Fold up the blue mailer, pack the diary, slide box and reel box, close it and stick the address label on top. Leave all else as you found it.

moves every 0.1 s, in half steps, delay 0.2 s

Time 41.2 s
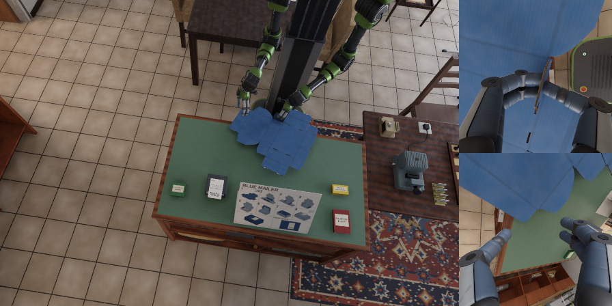C565 R536906516494591458533462414075t500453645i512546647m488545647e578852603 L600939523463589474527537589000t500516625i512503628m488502629e681854572

R488496513503486508500 L447498476512460498500
L450498473513460500500
L451498471513460500500
L455498469513460500500
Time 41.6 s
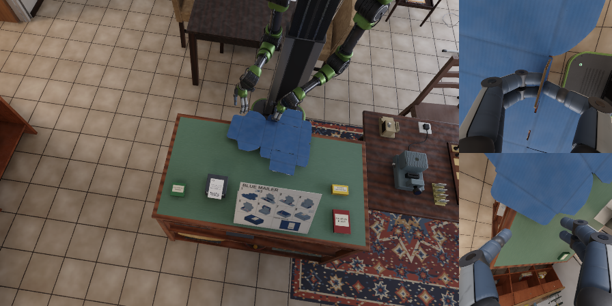C565 R533905518494591459545466417075t500453645i512546647m488545647e579852605 L590938519470591472505530595000t500516625i512503628m488502629e673853566

L458498466511460500500
L464498464511458502500
L468500463511460502500
L471500459510460503500
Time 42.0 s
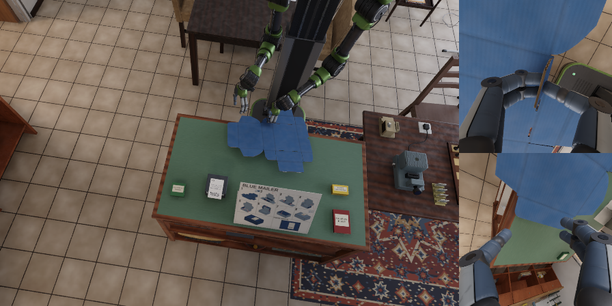C565 R533905518494591459545466418075t500453645i512546647m488545647e579852606 L582938513477594474479522595000t500516625i512503627m488502629e663851559

L474502458510462503500t500492499m500514485
L480506461510464503500
L485508463508466504500
L487506469505470502500
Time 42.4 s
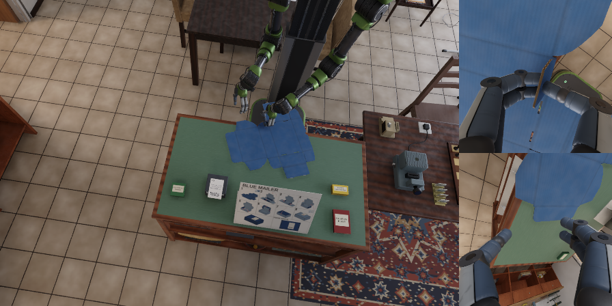C565 R533905519494591459545466418075t500453645i512546647m488545647e579852606 L577937507480595475460515590000t500516625i512502628m488502629e659849555

L492506477503478501500
L497504486
hold
hold
